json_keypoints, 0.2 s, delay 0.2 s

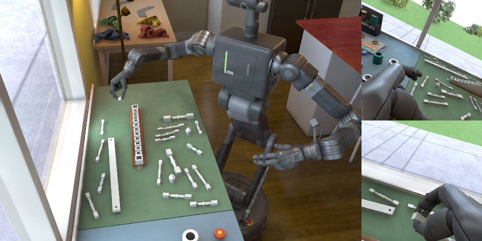R 339 -518 1002, 30 29 -91, 67 -74 -2, 10, tips 15 35 124, 23 60 125, 5 59 125, -10 42 56, -22 41 51. L 365 297 1076, -22 -84 -50, -97 25 0, 96, tips 15 12 123, 23 -106 124, 6 -106 125, -10 -40 66, -22 -39 60. Base. Camera 1284 580 1893, -64 -48 -59, -60 80 0
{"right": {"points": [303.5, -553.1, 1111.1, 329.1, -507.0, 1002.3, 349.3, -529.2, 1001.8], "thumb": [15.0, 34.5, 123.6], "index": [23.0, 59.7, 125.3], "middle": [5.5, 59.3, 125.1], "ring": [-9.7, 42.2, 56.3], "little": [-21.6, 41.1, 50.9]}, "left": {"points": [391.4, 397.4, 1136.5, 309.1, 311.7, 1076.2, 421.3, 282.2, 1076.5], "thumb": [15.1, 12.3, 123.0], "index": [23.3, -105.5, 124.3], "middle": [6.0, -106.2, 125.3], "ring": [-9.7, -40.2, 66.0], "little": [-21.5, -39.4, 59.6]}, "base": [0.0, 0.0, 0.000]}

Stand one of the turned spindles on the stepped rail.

{"right": {"points": [240.8, -584.0, 1133.7, 292.2, -518.9, 1046.4, 306.0, -533.4, 1046.0], "thumb": [16.5, 53.6, 116.6], "index": [21.9, 49.7, 122.1], "middle": [5.2, 49.6, 120.9], "ring": [-10.6, 41.9, 56.0], "little": [-21.3, 41.1, 50.8]}, "left": {"points": [391.2, 397.4, 1136.6, 308.8, 311.7, 1076.4, 421.0, 282.2, 1076.5], "thumb": [15.0, 12.0, 123.1], "index": [23.1, -105.7, 124.2], "ring": [-9.8, -40.2, 65.9], "little": [-20.7, -38.6, 59.1]}, "base": [-0.2, 0.2, 0.000]}
